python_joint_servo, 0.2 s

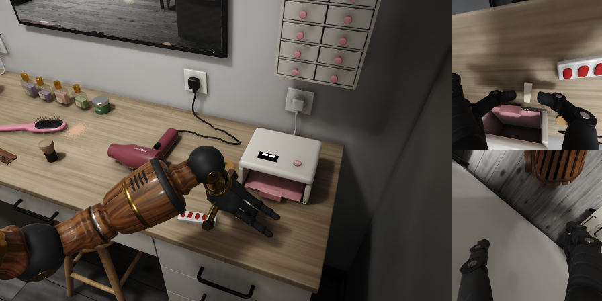R joints -13 0 126 0 -114 -90, 348 -237 786, 0 0 -100, 0 100 0, 126, tips 0 -75 145, 23 74 147, 0 74 147, -23 74 147. L joints 18 23 87 18 -85 -57, 623 413 814, 35 9 -93, -55 83 -13, 31, tips 0 25 129, 23 -103 129, 0 -24 131, -23 -101 131. Torso joints 755. Camera 380 -65 1492, 30 69 -66, 91 -41 0
right.servo_j([-0.221, 0.001, 2.202, 0.001, -1.982, -1.570])
right.gripper.move(0.126)
right.move_thumb(0.000, -0.075, 0.145)
right.move_index(0.023, 0.074, 0.147)
right.move_middle(0.000, 0.074, 0.147)
right.move_ring(-0.023, 0.074, 0.147)
left.servo_j([0.322, 0.396, 1.526, 0.311, -1.487, -0.990])
left.gripper.move(0.031)
left.move_thumb(0.000, 0.025, 0.129)
left.move_index(0.023, -0.103, 0.129)
left.move_middle(0.000, -0.024, 0.131)
left.move_ring(-0.023, -0.101, 0.131)
torso.move(0.755)

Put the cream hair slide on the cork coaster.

right.servo_j([-0.221, 0.001, 2.203, 0.000, -1.982, -1.571])
left.servo_j([0.332, 0.382, 1.460, 0.301, -1.432, -1.017])
left.move_middle(0.000, -0.023, 0.131)
left.move_ring(-0.023, -0.103, 0.128)
